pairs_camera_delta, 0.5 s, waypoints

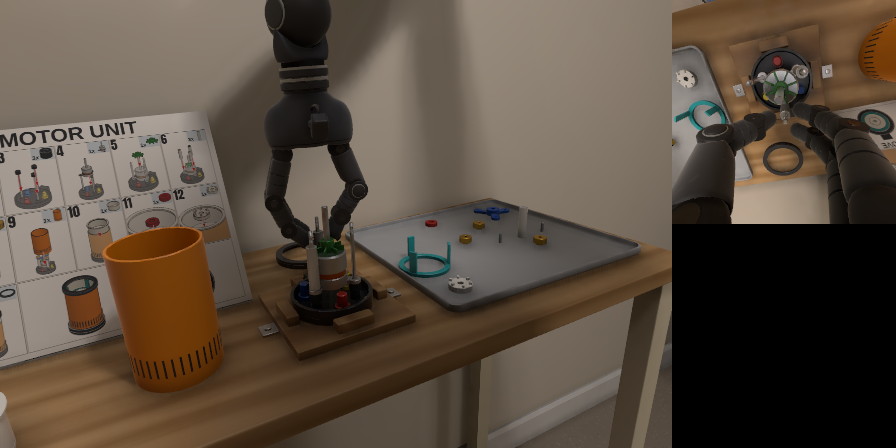R -25 4 598, 7 94 32, -98 12 -14, 19, tips 0 -22 177, 15 20 178, -15 19 178. Base. Camera 307, -7 -94 -32

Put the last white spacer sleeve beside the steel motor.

position x=+4 y=-43 z=-11 rotation rx=-0.1 ry=-1.2 rz=-0.4 grip=+1 thumb thumb_x=+0 thumb_y=+0 thumb_z=+0 index index_x=+0 index_y=+0 index_z=+0 middle middle_x=+0 middle_y=+0 middle_z=+0
